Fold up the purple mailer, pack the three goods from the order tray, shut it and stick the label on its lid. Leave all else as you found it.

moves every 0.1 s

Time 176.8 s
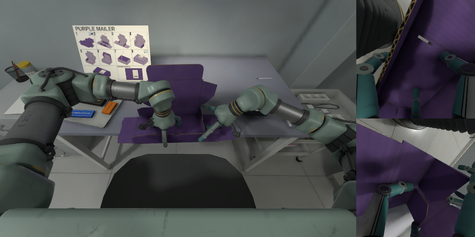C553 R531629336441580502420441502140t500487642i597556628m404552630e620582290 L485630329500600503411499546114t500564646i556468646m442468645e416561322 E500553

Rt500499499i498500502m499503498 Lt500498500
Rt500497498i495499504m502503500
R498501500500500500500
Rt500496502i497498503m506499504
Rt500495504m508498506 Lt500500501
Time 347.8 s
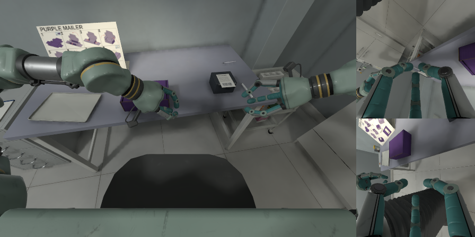C553 R559581329431565531553575461039t500472646i524514646m476513646e643556256 L495585324560577522421555527014t500515647i513493647m487492647e389540307 E500553

R482493503505497509500e498505506
R479491505506496511500e498503508
R476488507507497513500e498505508
R475485510508498516500e497505510
R474483512509499518500e497507510
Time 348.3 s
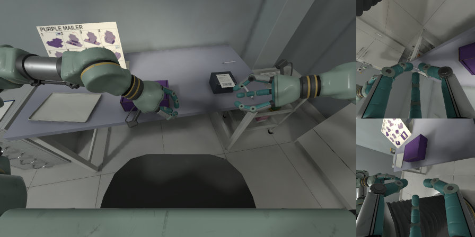C553 R549576332418547533539588472039t500472646i524514646m476513646e642558259 L495585324560577522421555527014t500515647i513493647m487492647e389540307 E500553

R476483515509501519500e496507512
R478482518509503519500e497509511
R481482521509507519500e495509513
R485483524509510519500e495511512
R491486528508513518500e495511512
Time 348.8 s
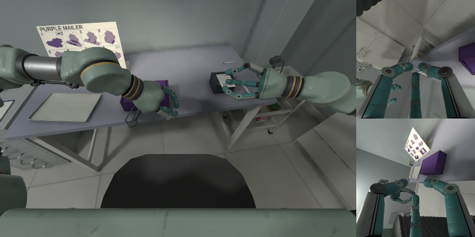C553 R541568341412520542513597481039t500472646i524514646m476513646e640561263 L495585324560577522421555527014t500515647i513493647m487492647e389539307 E500553

R496491531506515517500e494510514
R502496534504518515500e494509514
R508503536503521512500e494508514
R513510536501524509500e493509514
R517518535499525505500e493509514
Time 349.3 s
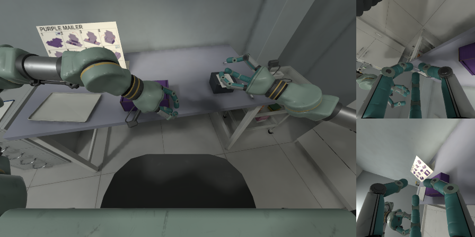C553 R543568358427498568487598488039t500472646i524514646m476513646e638564269 L495585324560577522421555527014t500515647i513493647m487492647e389539307 E500553

R520525532497526502500
R523532529495525498500
R525536524494525496500
R526539519493523493500
R525541514492522491500
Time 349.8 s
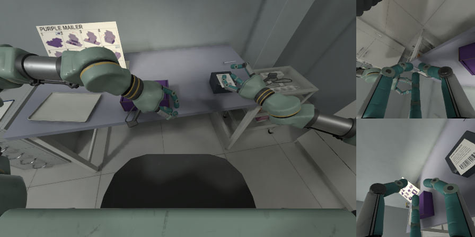C553 R555583370456507589486598485039t500472646i524514646m476513646e635567274 L495585324560577522421555527014t500515647i513493647m487492647e389539307 E500553

R524540509491519489500
R523538505491517489500
R521535501491515488500
R518531499492513489500
R515527497493510490500
